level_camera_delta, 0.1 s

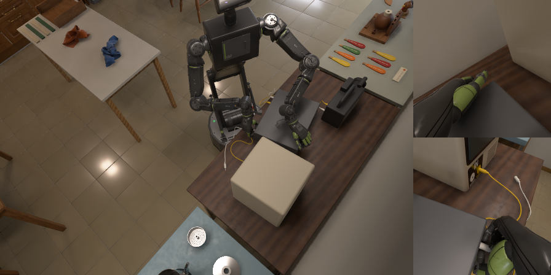R 104 1468 832, 50 86 8, -51 37 -78, 11, tips 16 29 106, 17 66 108, 6 44 70, -10 40 62, -21 39 56. L 331 1440 714, -2 98 -22, -74 13 66, 0, tips 64 -96 80, 24 -78 105, 5 -84 111, -13 -78 106, -31 -66 91. Base. Camera 1501, -12 87 48, 99 14 0

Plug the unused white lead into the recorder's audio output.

R493483496498500500499t500500500i500499500m500500503r500500502l500500502 L507482494499500500500t500500500i500502500m500500500r500500500l500500499 B500500500
